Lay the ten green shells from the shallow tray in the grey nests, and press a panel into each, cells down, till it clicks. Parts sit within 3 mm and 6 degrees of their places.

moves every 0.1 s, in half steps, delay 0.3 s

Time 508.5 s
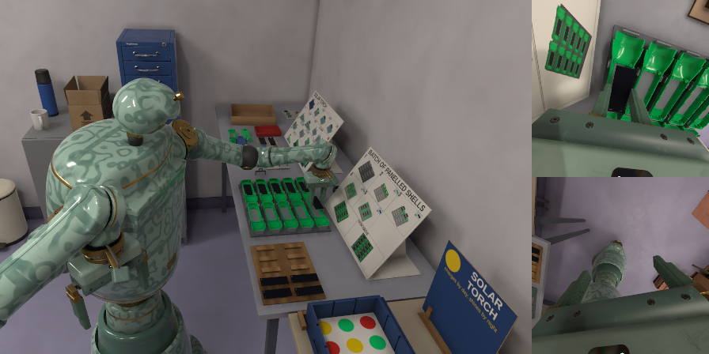C531 R442649374501600500436501423110e392632337 L563709556500600499402500478031e495672573

hold
hold
L499512498
L499524498
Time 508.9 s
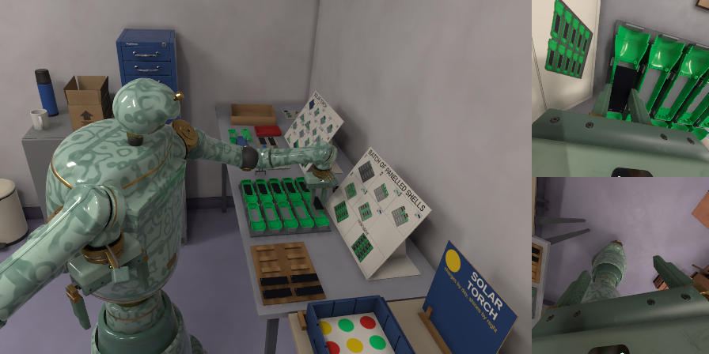C531 R442649374501600500436501423110e392632337 L564710557500600500402500481031e495672572

L499526498
L500518500
L500510500
L500504500
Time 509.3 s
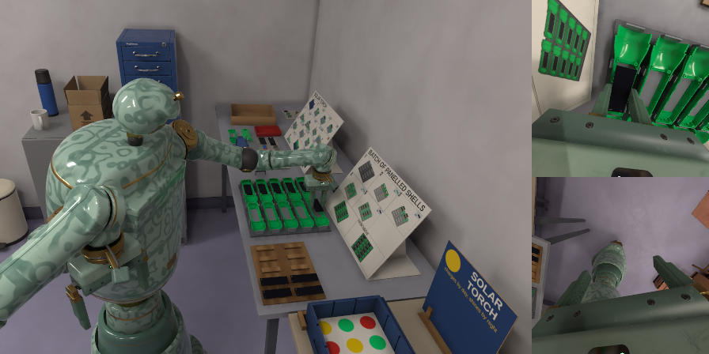C531 R442649374501600500436501423110e392632337 L564714557500600500402500481031e495674572

hold
hold
hold
L498498501500500500510
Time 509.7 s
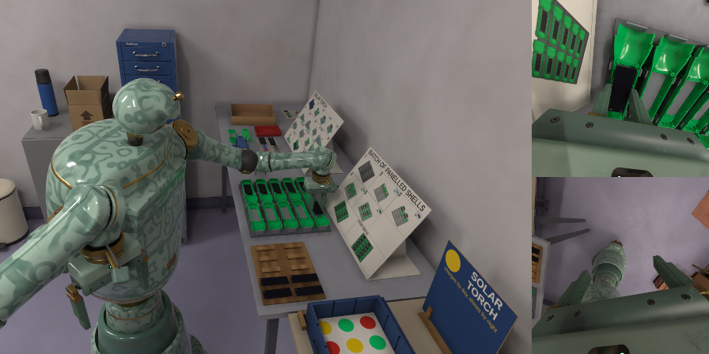C531 R442649374501600500436501423110e392632337 L564716557500600500402500481031e494675571

L498496501500500500507
L500496500
hold
hold
hold
